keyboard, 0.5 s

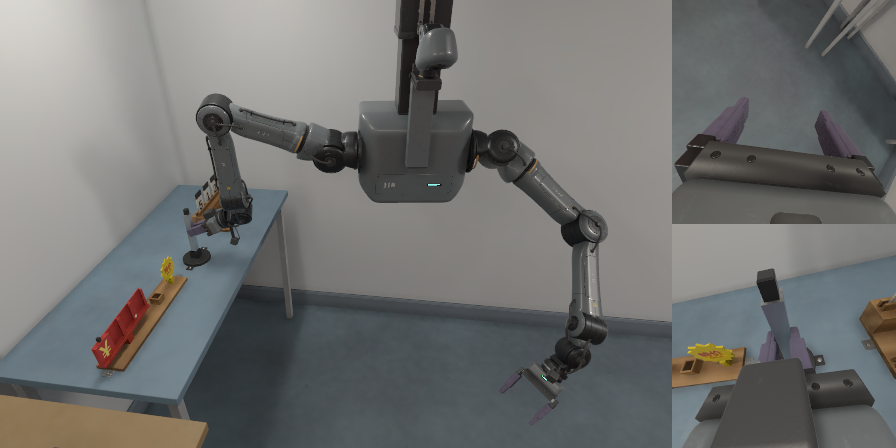R -518 811 1273, -90 41 13, 15 1 99, 19. L 491 1078 753, -65 71 -26, -54 -19 82, 94. Base. Camera 1718, -1 53 85, 100 2 0

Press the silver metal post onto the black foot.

R> f27 w1 x19
